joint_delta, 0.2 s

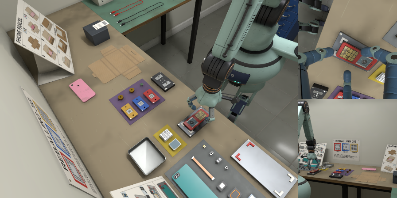R joints -1 22 125 0 25 12, 374 10 881, 0 0 -100, 98 -19 0, 62, tips 0 -39 141, 34 20 141, -34 20 141. Torso joints 280. Base. Camera 801 137 1548, -41 -42 -81, -65 76 -6

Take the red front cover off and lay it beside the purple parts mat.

R504529493502479494501t500499500i500500500m500500500
